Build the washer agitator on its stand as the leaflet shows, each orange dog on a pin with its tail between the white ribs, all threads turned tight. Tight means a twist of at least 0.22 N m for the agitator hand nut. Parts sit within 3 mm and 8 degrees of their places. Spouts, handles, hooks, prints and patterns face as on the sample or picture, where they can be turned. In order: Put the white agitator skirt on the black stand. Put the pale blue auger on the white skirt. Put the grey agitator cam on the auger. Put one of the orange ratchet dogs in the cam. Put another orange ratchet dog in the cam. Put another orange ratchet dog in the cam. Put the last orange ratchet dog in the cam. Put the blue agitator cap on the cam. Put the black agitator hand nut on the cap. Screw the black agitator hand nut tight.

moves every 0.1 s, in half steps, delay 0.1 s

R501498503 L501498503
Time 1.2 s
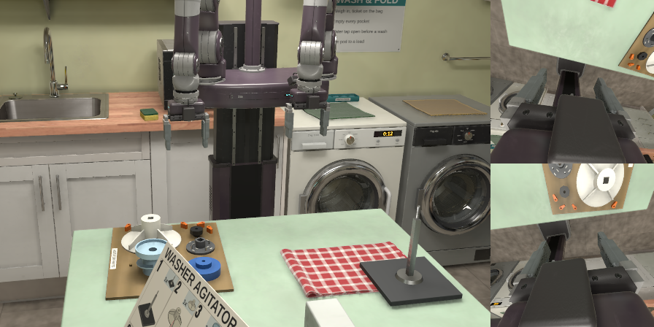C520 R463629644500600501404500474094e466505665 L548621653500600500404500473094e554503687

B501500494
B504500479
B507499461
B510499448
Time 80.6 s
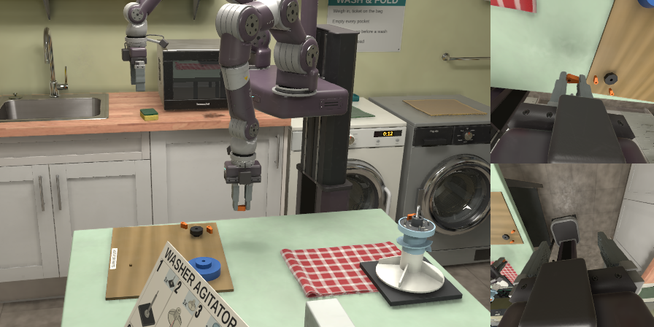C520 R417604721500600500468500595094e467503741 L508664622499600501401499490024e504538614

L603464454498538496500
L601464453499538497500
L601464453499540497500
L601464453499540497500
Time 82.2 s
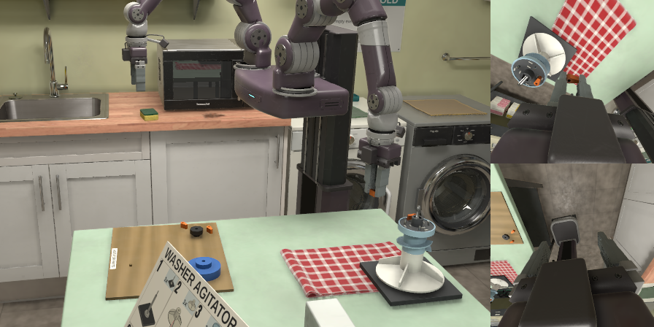C520 R417604721500600500468500595094e467503741 L586636584500600500444500583024e568519616

L601474453500538500500
L600486455499538497500
L587510461499534497500
L568530468498528499500
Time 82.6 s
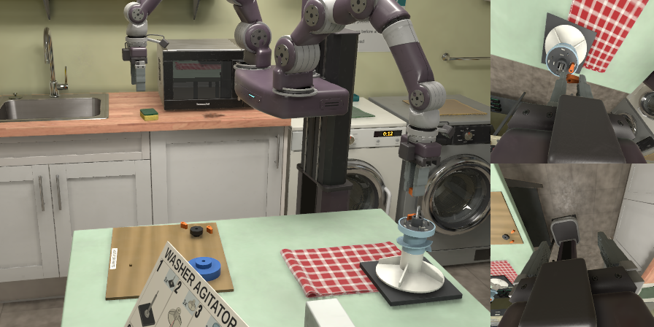C520 R417604721500600500468500595094e467503741 L607632574499600501469499595024e577524614

L541548481498516499500
L517550492
L504542500
L499526502498500499500
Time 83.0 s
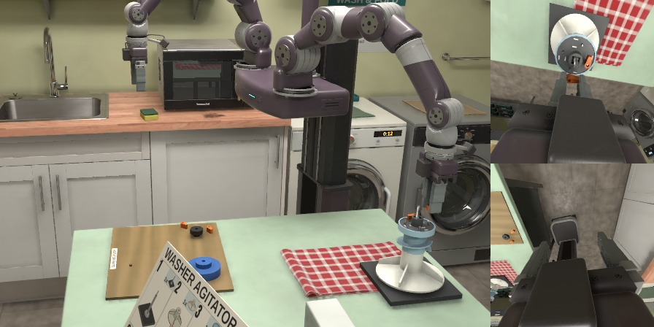C520 R418604721500600500468500595094e467503741 L615643570500600501478499598024e584537611

L499512502
L499502502
hold
hold
hold
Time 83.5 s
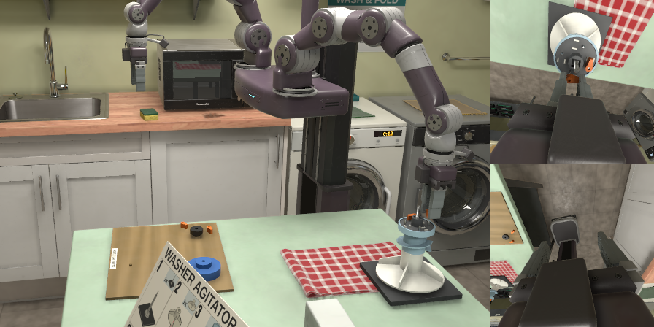C520 R417604721500600500468500595094e467503741 L614644570500600500478500598024e584538610

hold
L498498503
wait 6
L499504502
L497510501
L497514501
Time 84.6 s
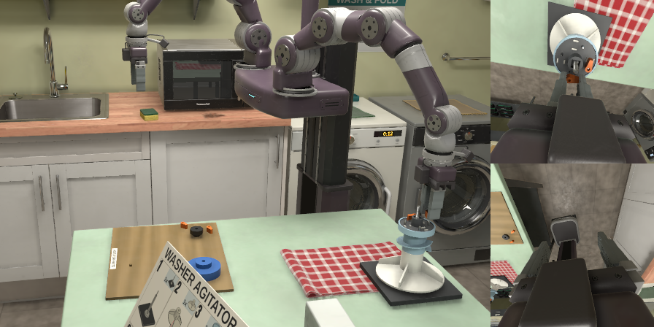C520 R417604721500600500468500595094e467503741 L614646570500600500478500598024e584539610

L500514500
L501514503
L501512503
hold
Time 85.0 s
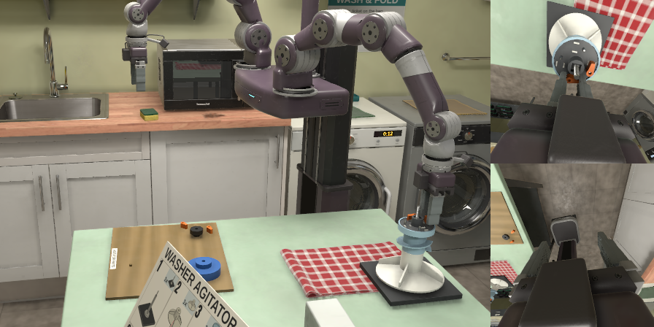C520 R417604721500600500468500595094e467503741 L614649570500600500478500598024e584541609

L499500502
hold
hold
L499498502500500500510
hold
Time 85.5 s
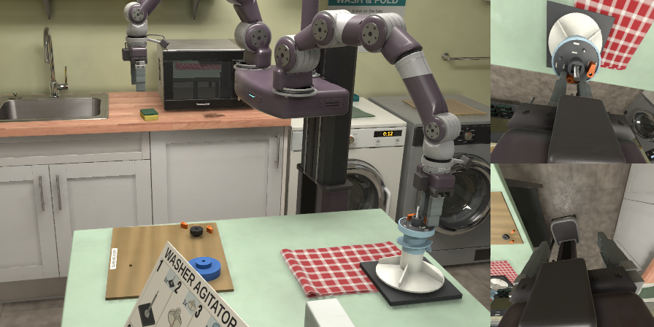C520 R417604721500600500468500595094e467503741 L614649570500600500478500598024e585542609

hold
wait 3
L501486503
L501472503
L501446503
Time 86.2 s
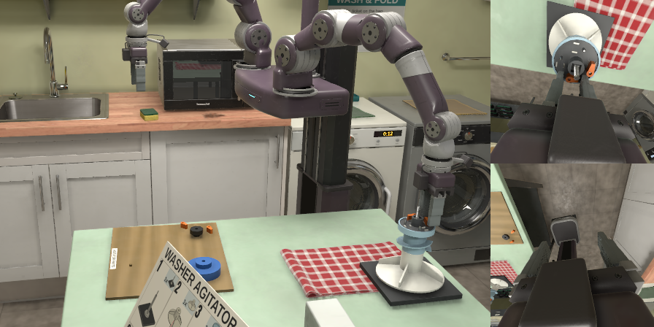C520 R418604721500600500468500595094e467503741 L614647570500600500478500598034e584540610

L494428506
L471426515500498500500
L442442527500494500500
L417470537500494500500
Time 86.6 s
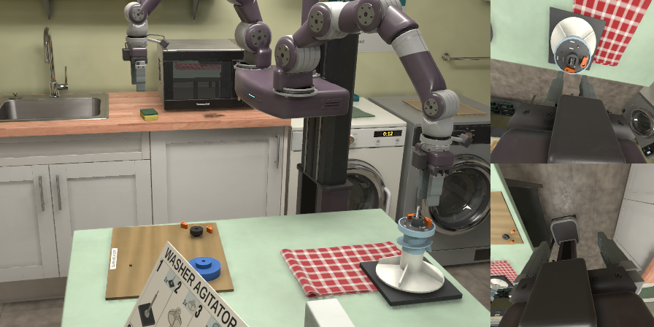C520 R418604721500600500468500595094e467503741 L611635572500600500477500597034e581531612

L401494543502494501500
L396514547502494501500
L396524547502494501500
L396532547501494503500
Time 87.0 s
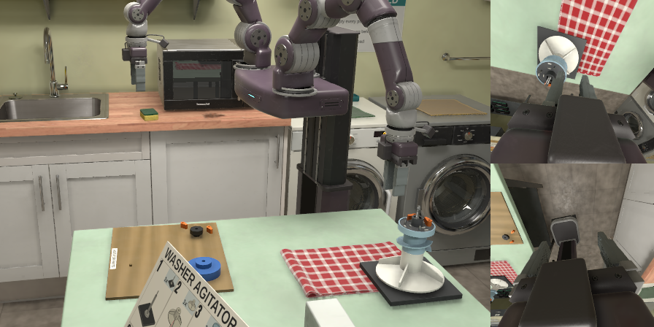C520 R417604721500600500468500595094e467503741 L591634581501600500473500596034e572520615

L398534548501494503500
Re500502500 L400532548499494502500e455496485
L399532547500494500500
L399534547502494501500
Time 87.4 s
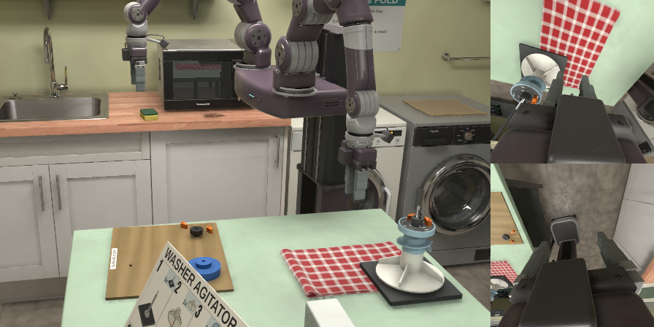C520 R417604721500600500468500595094e467503741 L567642591501600500468500595034e559518613

L399534547501494503500
L399534547499494502500
Re498500499 L400532548500494500500e426524493
Re498498499 L400532548500494500500e417528511
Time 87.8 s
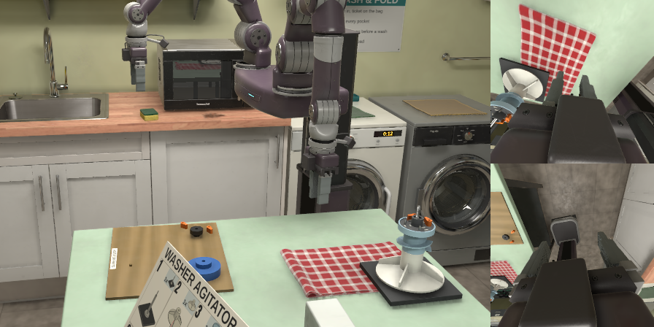C520 R417604721500600500468499595094e467503741 L546649601500600500464500593034e546522609

Re498496499 L400530545500494500500e410530521
L398530544499494502500e407530516
Re497498498 L396530543501494503500e403532518
L398532544501494503500
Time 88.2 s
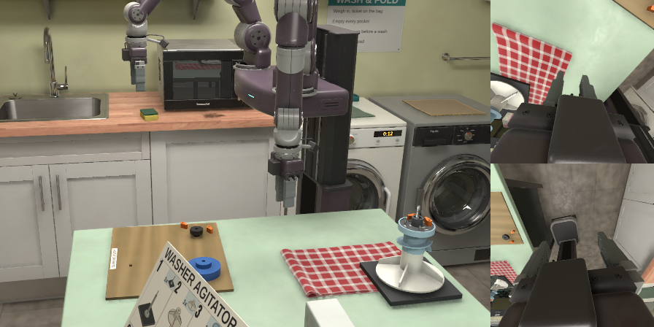C520 R417604721500600500468500595094e467503741 L528655609501600500460500592034e531527611

L399532547501494503500
L400534548499494502500
L401532546499494502500
L400532548501494503500e403534544
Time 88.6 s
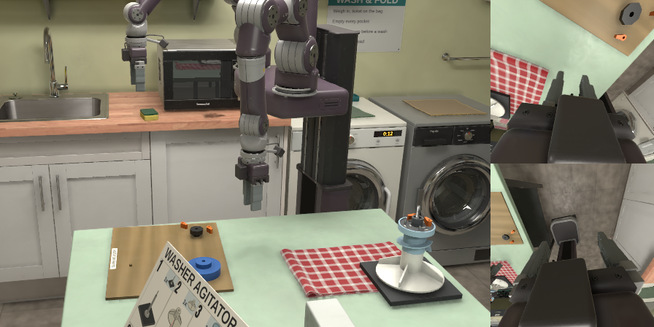C520 R417604721500600501468499595094e467502741 L508662618501600500456501590034e509534617

L399532547501494503500e409534546
L404532543501496503500
L413534539501496503500
L437538528501496503500
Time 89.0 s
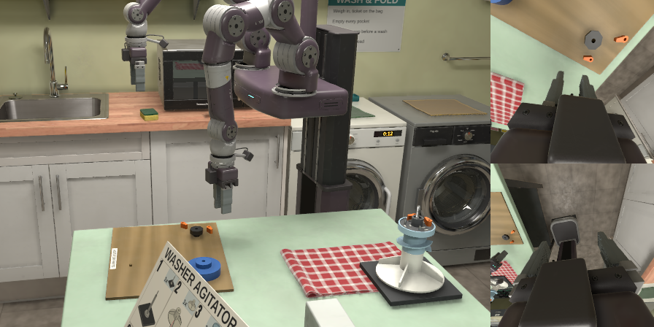C520 R417604721500600500468500595094e467502741 L487669627501600500453501588034e490541627

L461542520
L480534509
L492524502
L498510499
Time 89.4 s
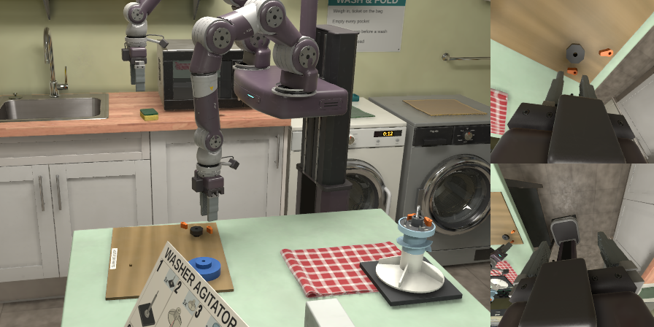C520 R417604721500600500468500595094e467502741 L480677630501600500451500587034e482550632

hold
hold
hold
hold
hold
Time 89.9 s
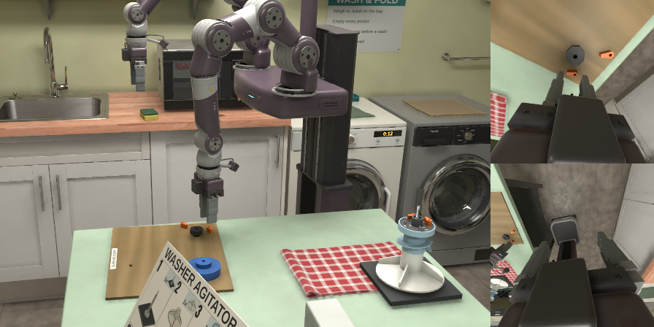C520 R417604721500600500468500595094e467502741 L480678630500600500451500587034e482550632

L503500499
hold
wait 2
L503508502
L502518504
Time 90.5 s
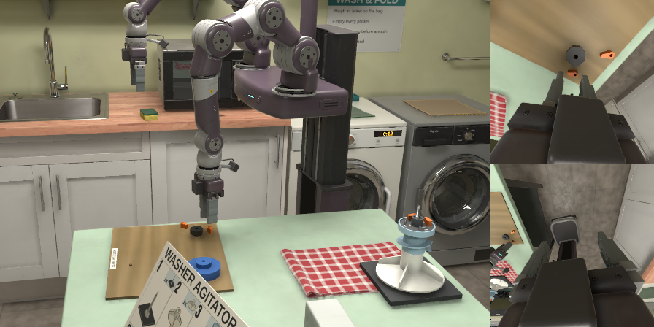C520 R417604721500600500468500595094e467502741 L480679630500600500451500587034e482551632

L502530504
L502536501
L503530502
L502518501
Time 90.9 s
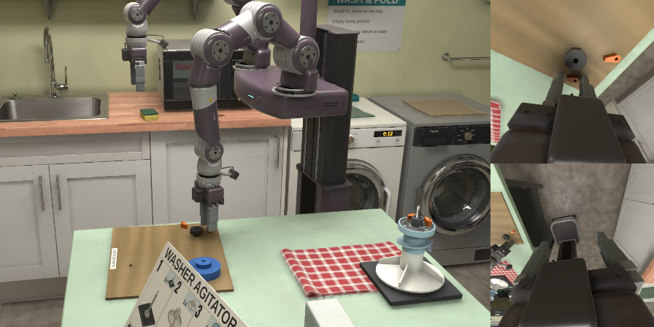C520 R417604721500600500468500595094e467502741 L480685630500600500451500587034e482557631

L502508501
L502502501
hold
L502498501500500500467
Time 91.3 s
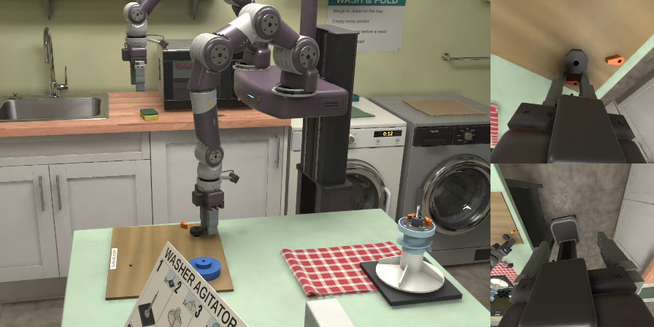C520 R417604721500600500468500595094e467502741 L480687630500600500451500587034e481559631

hold
hold
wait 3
L502486501
L502472501
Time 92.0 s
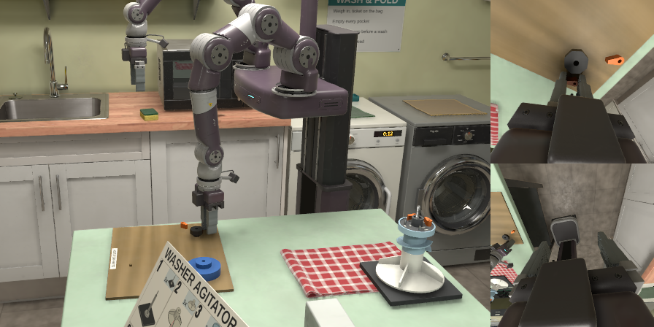C520 R417604721500600500468500595094e467502741 L480687630500600500451500587024e481559631

L508450498
L523436491500504500500
L552438474500506500500
L583450460500506500500
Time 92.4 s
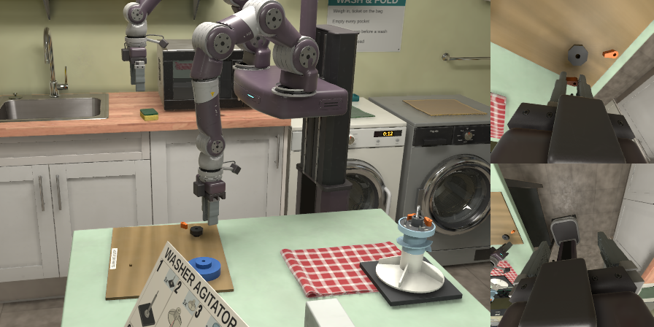C520 R417604721500600500468500595094e467502741 L482678629500600500452500588024e484550630

L597458453500506500500
L600460452499506497500
L601458451499508497500
L600458452499508497500
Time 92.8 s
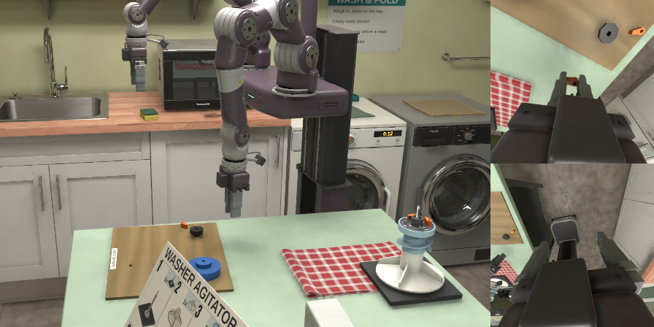C520 R417604721500600500468500595094e467502741 L502667619499600501457499590024e505539616

L599458454498506499500
L600458452498506499500
L600458452499506497500
Re500502500 L598458451499508497500e590462482
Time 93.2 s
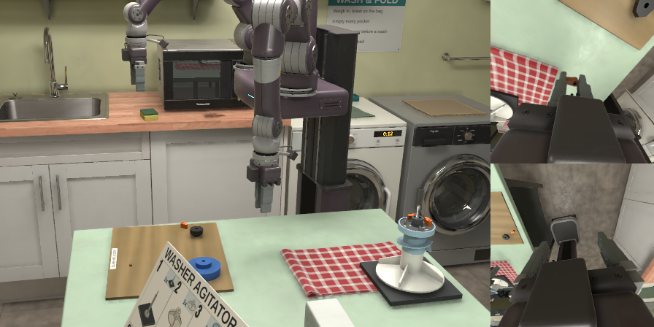C520 R417604721500600500468500595094e467503741 L522659609499600500461499592024e526530610

Re500504500 L597456453499508497500e586462484
L598458451499506497500e585466500
L598456451501506498500e579470518
L599454450500506500500e575472527
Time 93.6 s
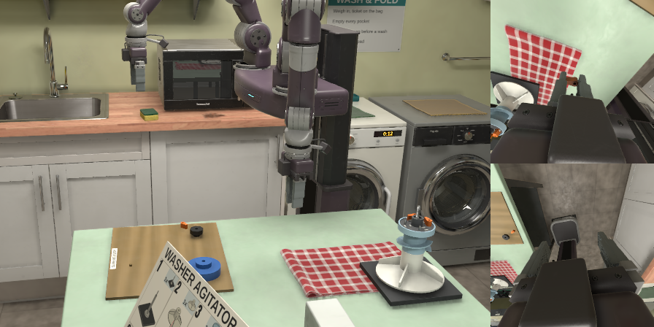C520 R417604721500600500468500595094e467503741 L539652600500600500465500594024e539525608

L599454450500508500500e569476523
L601456453499508497500
L601456451499506497500
L600458452498506499500
